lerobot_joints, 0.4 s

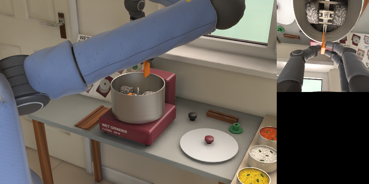R joints 43 113 -35 120 -83 1 69, 447 -786 298, 19 -27 -94, 79 61 -1, 7, tips 0 -15 177, 15 16 178, -15 15 178. Torso joints 596. Base. Camera -814 -158 867, 81 -38 -46, -43 -90 -2
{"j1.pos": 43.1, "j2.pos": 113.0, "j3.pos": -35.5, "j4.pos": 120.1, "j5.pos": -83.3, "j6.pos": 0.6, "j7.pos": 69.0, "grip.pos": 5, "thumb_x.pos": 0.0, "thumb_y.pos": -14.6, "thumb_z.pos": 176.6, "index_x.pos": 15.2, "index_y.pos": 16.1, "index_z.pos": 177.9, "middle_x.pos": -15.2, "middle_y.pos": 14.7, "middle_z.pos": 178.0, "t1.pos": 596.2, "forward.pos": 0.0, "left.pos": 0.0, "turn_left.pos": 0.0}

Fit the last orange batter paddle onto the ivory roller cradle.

{"j1.pos": 32.6, "j2.pos": 116.5, "j3.pos": -39.4, "j4.pos": 122.0, "j5.pos": -69.2, "j6.pos": -2.5, "j7.pos": 72.9, "grip.pos": 0, "thumb_x.pos": 0.0, "thumb_y.pos": 0.6, "thumb_z.pos": 170.4, "index_x.pos": 15.2, "index_y.pos": 5.1, "index_z.pos": 173.4, "middle_x.pos": -15.2, "middle_y.pos": 0.0, "middle_z.pos": 172.0, "t1.pos": 595.0, "forward.pos": 0.0, "left.pos": -0.1, "turn_left.pos": 0.0}
